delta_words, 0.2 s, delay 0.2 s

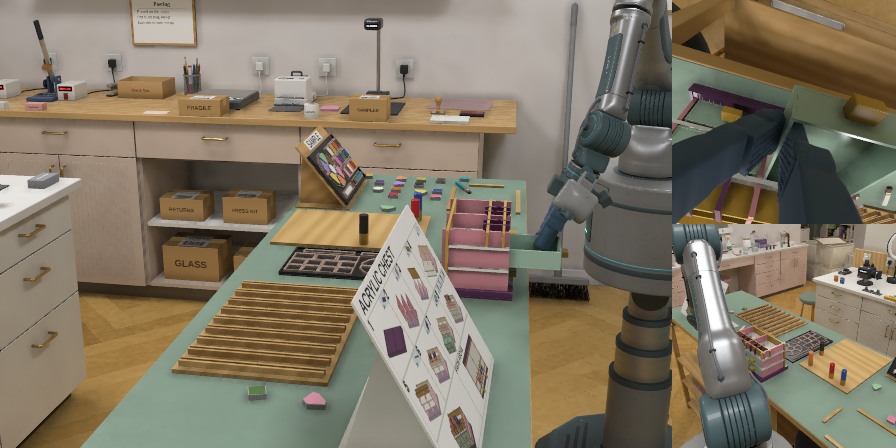R 416 575 1691, -40 91 8, -20 0 -98, 2. Base. Camera 1522, 0 30 95, 100 1 0

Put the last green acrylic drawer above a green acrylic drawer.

R left 44 down 1 away 8 tipaway 0 close 2 B500500500
